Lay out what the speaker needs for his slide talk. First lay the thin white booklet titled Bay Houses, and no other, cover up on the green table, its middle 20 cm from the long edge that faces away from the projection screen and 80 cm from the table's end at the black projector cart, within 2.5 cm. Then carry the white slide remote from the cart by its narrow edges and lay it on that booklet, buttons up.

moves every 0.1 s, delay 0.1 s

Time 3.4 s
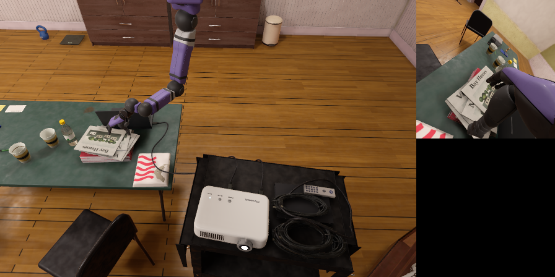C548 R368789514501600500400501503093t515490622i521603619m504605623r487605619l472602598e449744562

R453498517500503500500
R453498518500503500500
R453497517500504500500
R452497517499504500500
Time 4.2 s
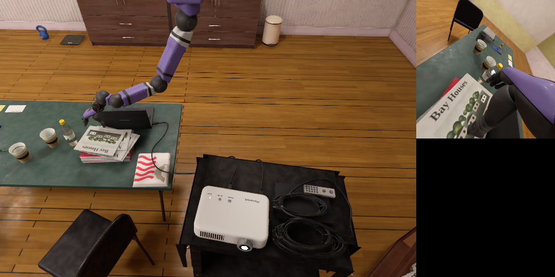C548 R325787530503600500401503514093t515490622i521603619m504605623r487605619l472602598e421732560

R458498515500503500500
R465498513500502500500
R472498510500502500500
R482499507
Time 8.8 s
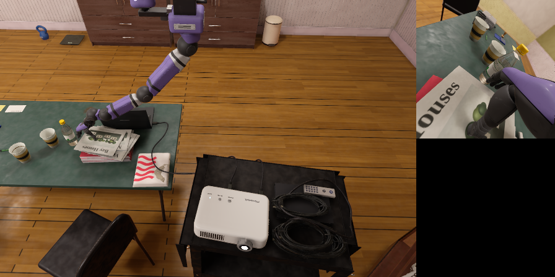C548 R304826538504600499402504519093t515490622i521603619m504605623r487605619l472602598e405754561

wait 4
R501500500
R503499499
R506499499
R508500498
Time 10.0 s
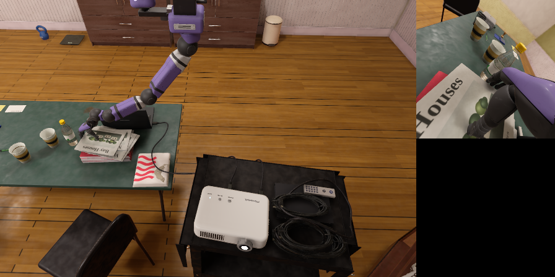C548 R311825536503600499402503519093t515490622i521603619m504607622r487605619l472602598e414763561

R545502491m500497501
R547502490m500496501
R545502491
R541502492m500495501
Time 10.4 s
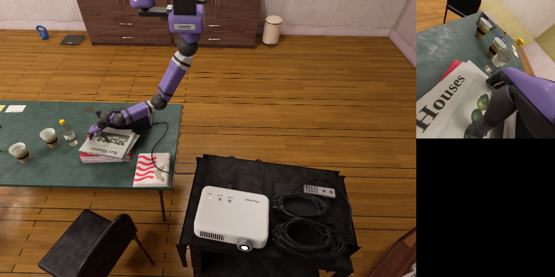C548 R327825533502600499402502519093t515490622i521603619m504608622r487605619l472602598e425771562

R530502495
R519500496t500505500i500496501m500496501r500496500l500497502
R509490498m500498500r500495500
R504480499t500505500l500497502
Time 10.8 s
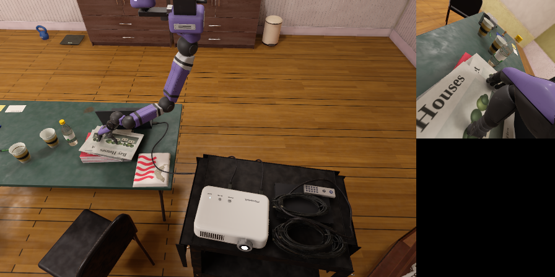C548 R340825531502600499402502519093t515491622i521603619m504606623r487605620l472601599e434775563

R499483500r500497500
Rr500499500
Ri500499501
Rm500494501
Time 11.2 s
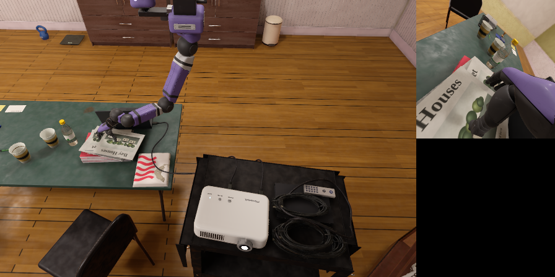C548 R341820531503600499402503519091t515496622i521599620m504605623r488600620l472598600e433774561

Rm500494500 B499500500
R500500500 B491500500
B476500500
B460500500
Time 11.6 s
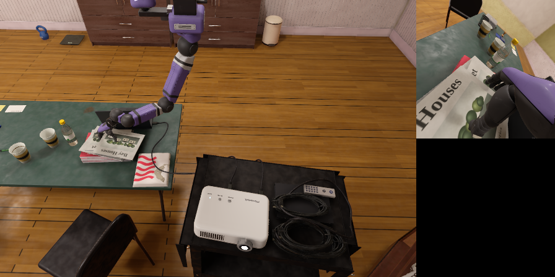C548 R342819531503600499402503519088t515496622i521598621m504599623r488600620l472598600e437774561

B450500500
B448499499
B453499499
B465500500
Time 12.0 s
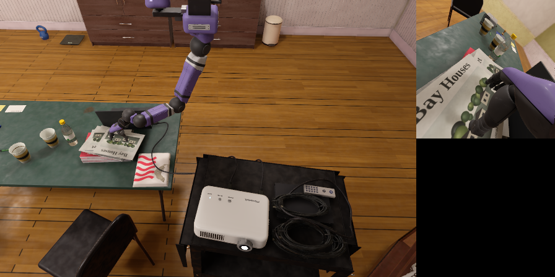C548 R364820531503600499402503519088t515496622i521598621m504599623r488600620l472598600e458774561

B481501500
hold
hold
hold
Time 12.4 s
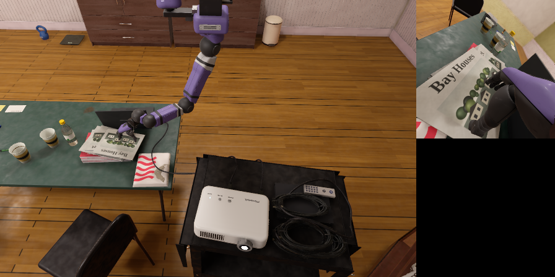C548 R371820530503600499402503519088t515496622i521598621m504599623r488600620l472598600e463774560

hold
hold
R501500500t500501500i500499500
R504500499500498501500r500499500l500499500
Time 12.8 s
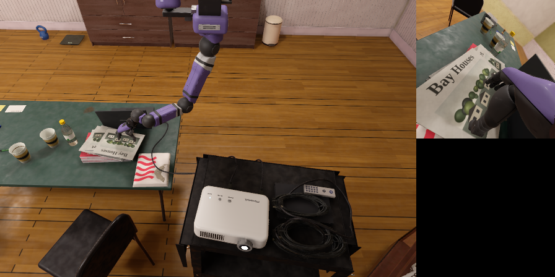C548 R370820531503600499402503519088t515496622i521598621m504599623r488600620l472598600e463774560

R510501499500497503500t500503500i500498500m500498500r500497500l500498501
R519502498501494505500t500506501
R525503497501492507500t500503500i500496501m500496500l500502499
R528504497501491510500t500503500i500497501m500496500r500497500l500497501
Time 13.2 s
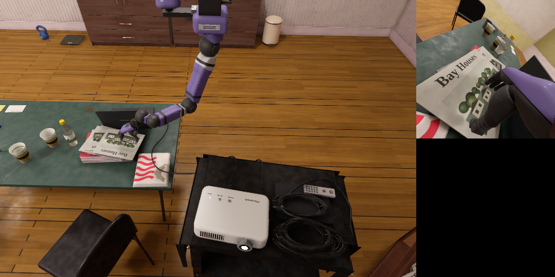C548 R376820530498600500401498513082t515500622i521596621m504597623r488597620l472596601e468777563

R528506498501491512500i500495501m500495500r500497500l500498501
R524508498501493514500t500503500i500497501m500496500r500496500l501495503
R517509499501496516500t500504500i500493501m500498500r500494500l501494502
R511510499500499518500t500502500i500497501m500496500r500498500l500501500
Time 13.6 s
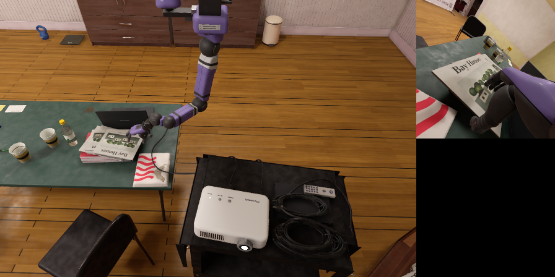C548 R386823529476597501403476501073t515503622i521591622m504592623r488592620l472592603e487784577

R507511499500500518500t500503500i500495501m500494501r500496500l500498501
R505511500500500518500t500503499m500495500r500496500
R503510500500500518500t500504500i500495500m500495500l500492503
R500509500500500518500i500498500m500496500r500496500l500496501
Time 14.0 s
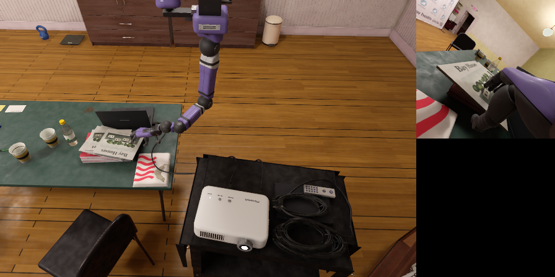C548 R388827529454589501411454501065t515506622i521586623m504587623r488588620l472591604e492785582

R497507500500500518500t500506500i500498500m500495500r500496500l500496501
R494505500500500517500t500508500i500497500m500495500r500496500l500496501
R493504500500500516500i500492500m500495500r500492500l500492502
R492503499501500514500t500508500i500492500m500495500r500495500
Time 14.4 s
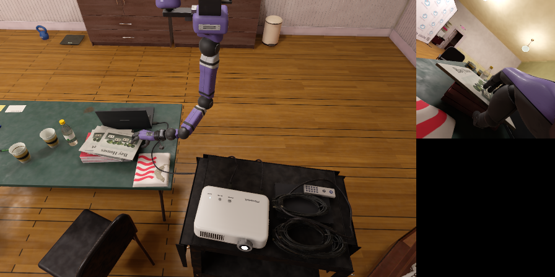C548 R385829529431573501427431501052t516514622i521581623m504580623r488582620l472583606e492785581

R493503500501499512500t499508500i500495500m500495500r500492500l501493502
R495502500500500510500t499507500i500496500m500495500l501497501
R497501501500500509500t500506500i500492500m500495500r500495500l500495501
R498499499500500507500t500505500m500495500r500494500l500495501
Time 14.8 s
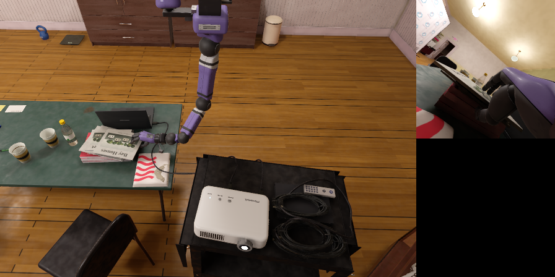C548 R383830529422562501438422501039t515521622i521575623m504575623r488575620l473577607e489785577

R499499500500500505500t500508500i500492500m500495500r500494500l500495500
Rt500504500i500494500m500495500r500494500l500496500
R500500500500500502500t500504500i500493499m500495500r500494500l500493500
R500499501t500504500m500495500r500494500
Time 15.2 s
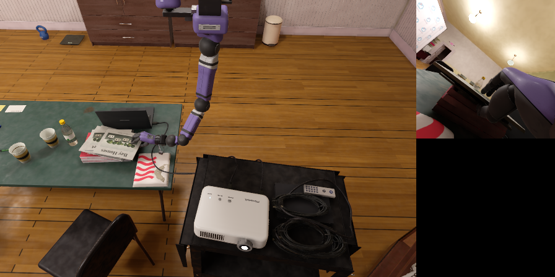C548 R382829529418557501443418500024t515528622i521564623m504568623r488568620l472570608e487784573

R500498500500500501500t500505500i500494499m500495500r500494500l500494500
R501499500500500501500t500505500i500497500m500495500r500494500l500495500
R501499500t500500499m500495500r500494500l500495500
R500499500500500501500t500499500i500503501m500495500r500494500l500495500
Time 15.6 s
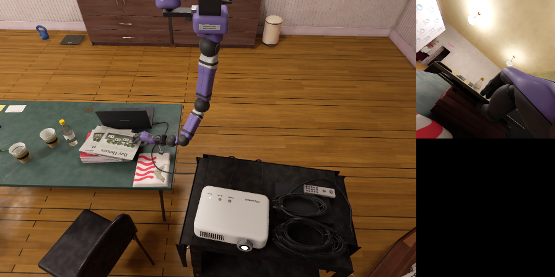C548 R382829529417555501445417501015t515532622i521561622m504563623r488561620l472564608e487784573

R500499500m500495500r500494500l500495500
Rm500495500r500494500l500495499
Rt501508498i500495499m500499499r500498499
Rt502521492i500487497m500496498r500498499
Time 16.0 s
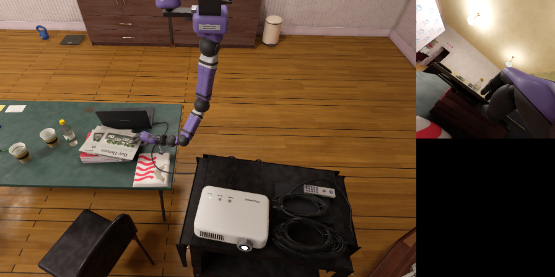C548 R382828529416555501445416501016t515530622i521563623m504558624r488556620l472557607e487784573

Rt504531485i499482494m500493496r500499499
Rt503527487i499484495m500490495r501493497
R501501500500500500500i499482493m501487494r501491496l500498500
hold
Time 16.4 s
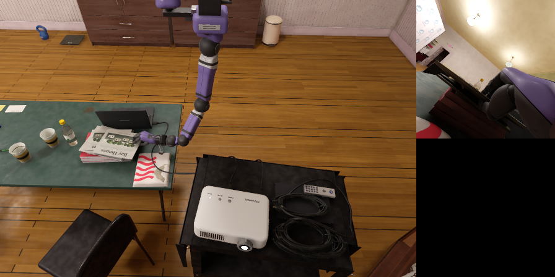C548 R382828529416554501446416500004t515539620i521558622m504558623r487556620l472556607e487784573

Rt503524488r501492497
R501501500m500488495r501493497
R500500500
R500497500500500500500
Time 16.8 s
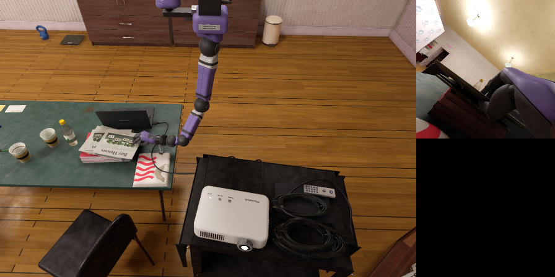C548 R382828529415553501447415500004t516538620i523557622m505557623r488555619l472554607e487784573

R500493500500500502500
R500488500500500504500
R499480499500500506500t502526487i497483493m500488494r500497499l500498500
R498472497500500507500
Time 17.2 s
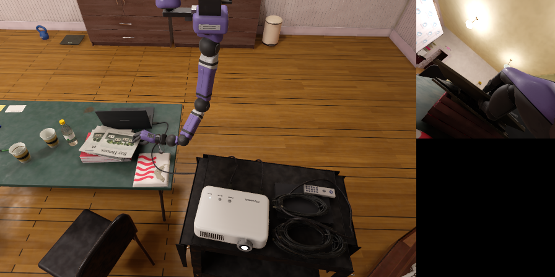C548 R382822529413549501451413500002t516539620i523556621m504556622r488553618l472554607e488784574

R498465496500500508500
R498460495500500509500
R498455493500500509500t502523489i499481492r501496498
R497451491500500509500
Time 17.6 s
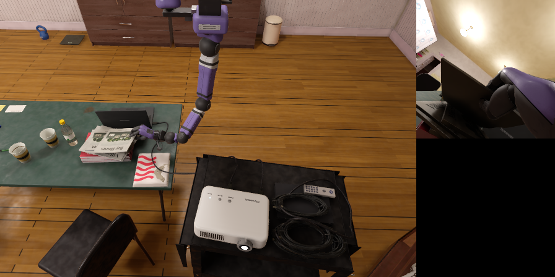C548 R381805527407538501462407500000t516541619i520557622m503556622r487553618l472552607e489785576

R497449491499500509500t502521490i500480492m502488494
R497448492500501509500
R497448491500500509500i503479492r500499500
R497448490500500509500
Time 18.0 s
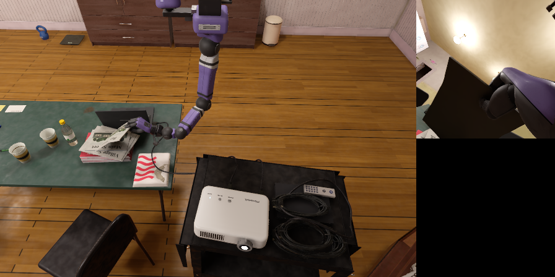C548 R380786523404528502472404500000t516541619i517557621m505554622r488551617l472552607e490785577

R497448491500500509500
R497449491500500509500t499521490r500498499
R495452494500500509500
R492456499500500508500
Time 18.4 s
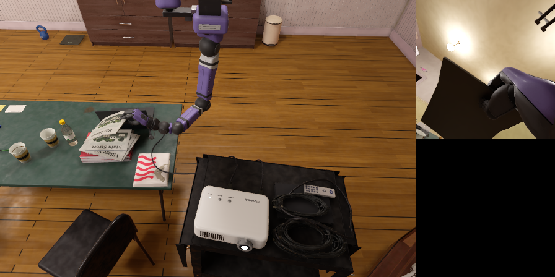C548 R378761519401515502485401500000t517541619i521557622m506555622r488552618l472552607e488784575

R488464508500500506500
R484473516500500505500
R479484526500501504500
R474491534
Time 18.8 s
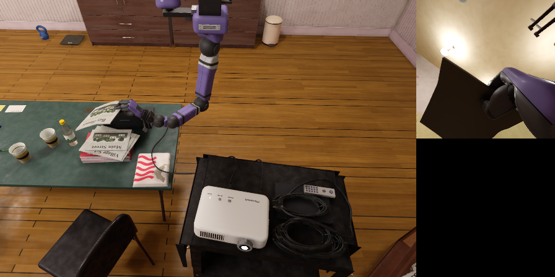C548 R371749525400508503492400500000t517541619i521557622m506555622r487552618l472552607e485784576

R471496540
R469499543500501501500
R469500543
R469500543499501501500
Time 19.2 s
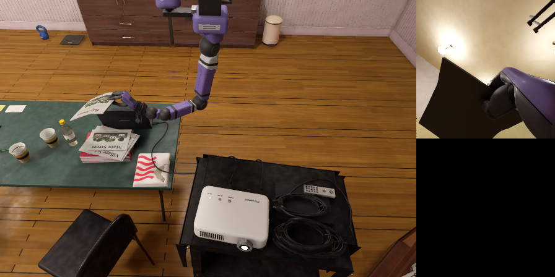C548 R360748541400507504493400500000t517541619i521557622m506555622r487552618l472552607e484784579

R469500544499501500500t499521491m499488494r501497499
R469499543500501500500
R469499543
R469501543500502501500
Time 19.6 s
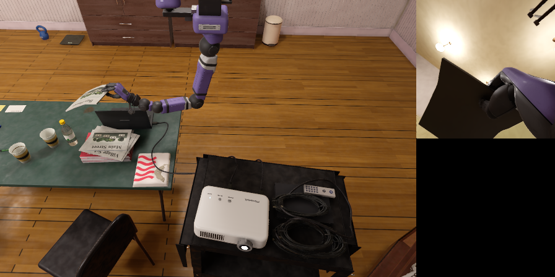C548 R346748559400508505492400500000t516540620i521557622m505555623r488552618l472552607e478783582

R469504543500502500500
R470506542
R471510542500501499500
R471513541500502499500
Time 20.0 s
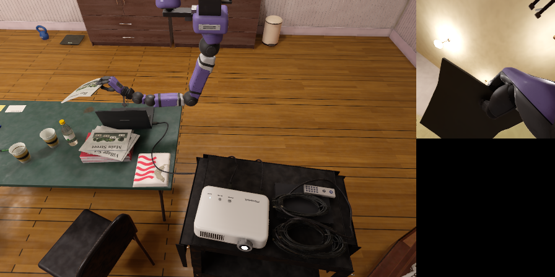C548 R332751580401508507492400500000t516540620i521557622m505555623r488552618l472552607e467780586

R471517540500502498500
R471519539500501498500t498521490m500488493
R472520538499501498500
R474518536499501498500
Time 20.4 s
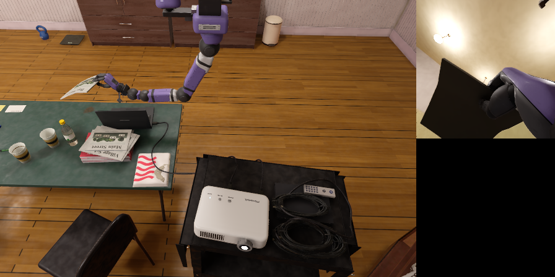C548 R319759597401511509489401501000t516540620i521557622m503554622r488552618l472552607e455776591

R478515530500501498500
R483513524
R488509516500501499500
R493505510
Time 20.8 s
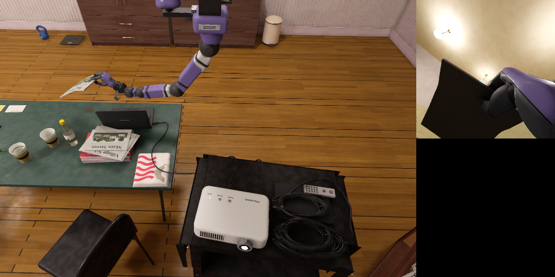C548 R312764607401513510487401501000t516540620i521556621m503554622r488552618l472552607e448771595

R497502505
R499501502
hold
Rt498520491m502488493
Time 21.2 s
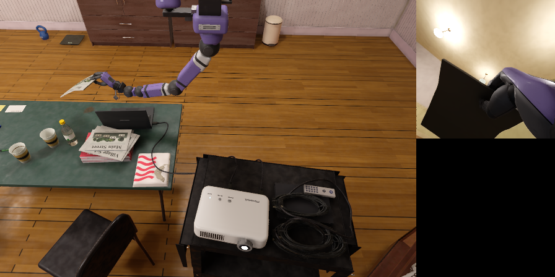C548 R311765609402514510486401502000t516540620i521556621m503554622r488552618l472552607e445769597

hold
hold
B504500500
B513500500
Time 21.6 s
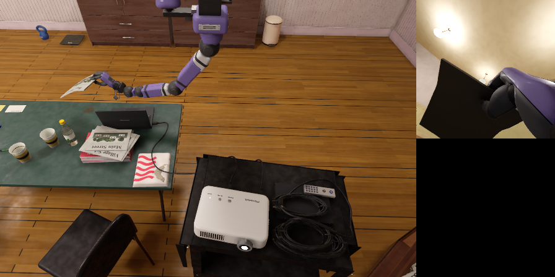C548 R310766608402514510486401502000t516540620i521556621m506554622r488552618l472552607e445769597

B526500500
B539500500
B549500500
B557500500
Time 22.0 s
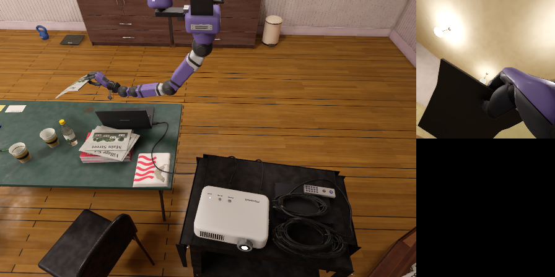C548 R298765609402514510486401502000t516540620i521556621m506554622r488552618l472552607e436769597

B562500501
B564500501
B562500500
B557500500
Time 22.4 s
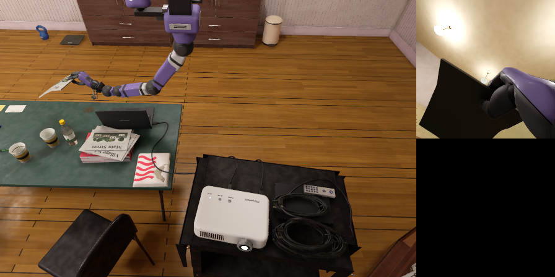C548 R272765609402514510486401501000t516540620i521556621m506554622r488552618l472552607e410769597

B550501500
B539501500
B526500500
B512499500
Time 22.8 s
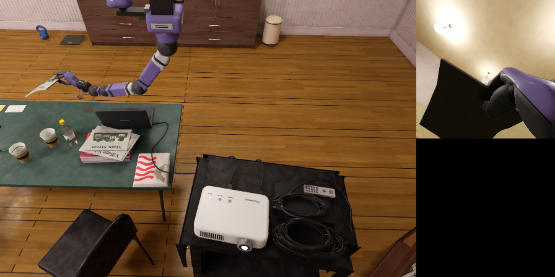C548 R251765609401514510486401502000t516540620i521556621m506554622r488552618l472552607e388769597

Rm499487492
hold
hold
hold
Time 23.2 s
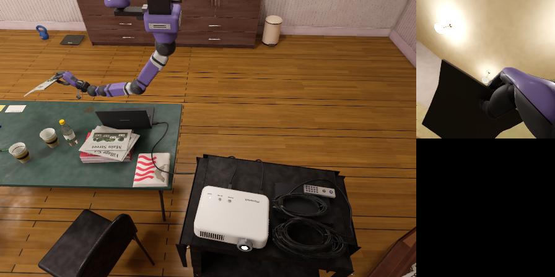C548 R251765609402514510486401502000t515540620i521556621m501553622r488552618l472552607e385769598

hold
R500504500500500499500
R499510500500500497500
R499520500499500494500m504488494r500499500
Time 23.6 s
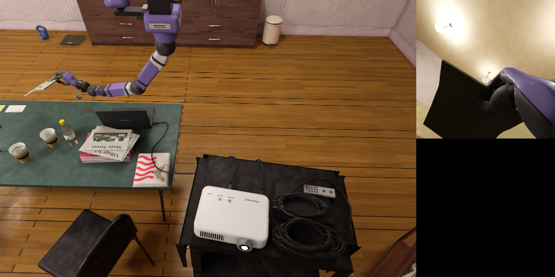C548 R250767609402516510484401502000t515540620i521556621m501553622r488552618l472552607e385769598

R498528500499500492500
R497537500499500488500
R496543500499500486500t497521491m497487493r501496499
R496545501498500485500
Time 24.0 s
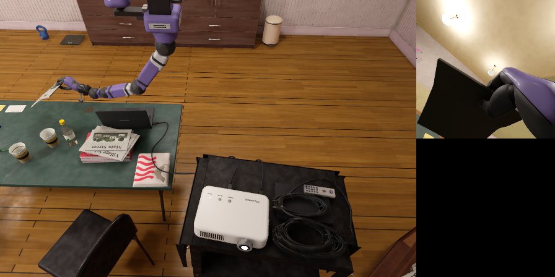C548 R249783609406533510467405503000t515539621i521555621m509554622r488553619l472552607e385769598

R496544501498500485500
R496538500498500486500t498522490i498483493r500496498
R498533499499500487500
R502527498499500488500
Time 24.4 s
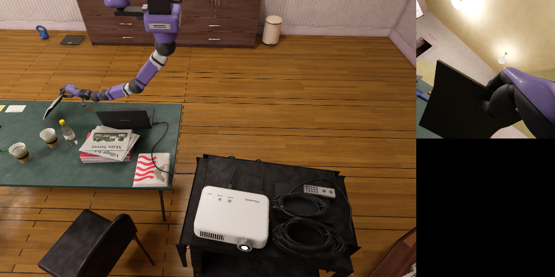C548 R248799609414550509450413505001t515538621i525554621m507554622r488553619l472552607e383768598

R507523497499500490500t500524489i494488495r501495498
R511520495499500491500t501526488i493490496
R514520493499500491500
R515519493499500491500t502526488i496488495
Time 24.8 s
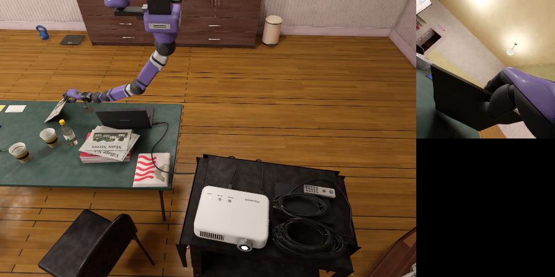C548 R253811607423564508436423507001t514537622i522552620m507553622r488552619l472552607e387770597

R516519492499500491500t502520492i498490496m498491495r500497499
R516519492499500491500t500507498i500496499m499498499r500501500
R515519492499500491500t500500499i500501500m500501500r500502500l500501500
R514520493499500491500t500499499i501501500m501503500r500504501l500502500
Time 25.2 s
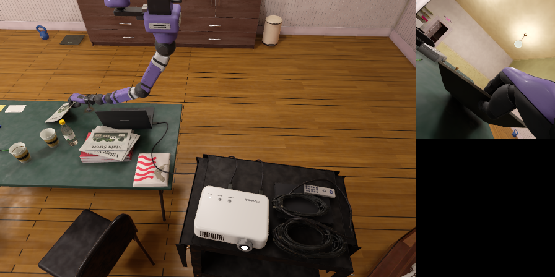C548 R260819604433574507427432508003t514535622i523553621m506553622r488552618l472553607e393774595

R513520493499500490500t500501499i501500500m501501500r500502501l500501500
R511520493499500489500t500501499i500501500m501502500r500502500l500502500
R509518493499500489500t500498499i500505501m501505500r500505500l500505501
R507518494499500490500t500489499i499519502m500511500r500511500l500516501
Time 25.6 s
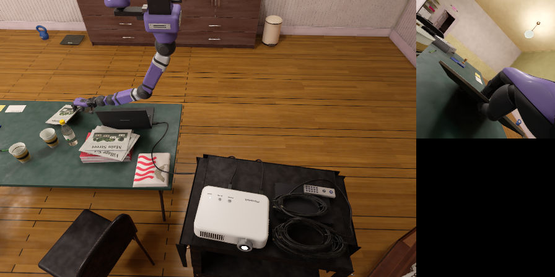C548 R265828601445583505417444509008t514532622i523555621m508556622r488555619l472555607e395776594

R506517496499500490500t500494500i499513502m499506501r499508500l500509501
R503515497499500491500t501487500i498514501m499512501r500508500l501511500
R501514498499500491500i498504500m498508501r499508500l501506500
R500514498499500491500t501487499i499506500m497511500r500510500l501511499
